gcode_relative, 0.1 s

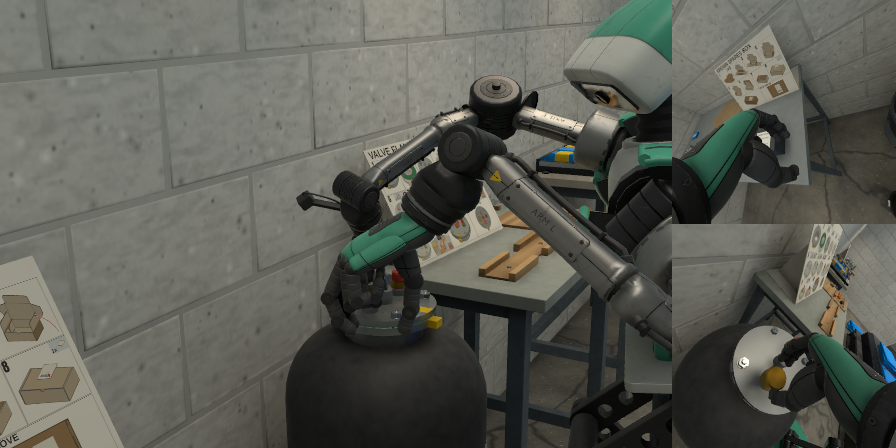R 522 -137 85, 0 -1 -100, -2 -100 1, 44, tips 16 17 125, 24 77 126, 6 77 125, -10 41 66, -21 39 60. L 339 400 231, 0 -1 -100, -99 -17 1, 44, tips 15 -17 125, 24 -76 125, 6 -77 125, -10 -40 66, -22 -39 60. Base. Camera 90 1193 567, 34 -91 -26, -94 -34 -3

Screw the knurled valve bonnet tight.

T1 G91 G1 X0.2 Y-0.4 Z0.2 A-0.1 B0.0 C11.4 S44.5
T2 G91 G1 X0.0 Y0.0 Z0.0 A0.0 B0.0 C0.0 S44.1
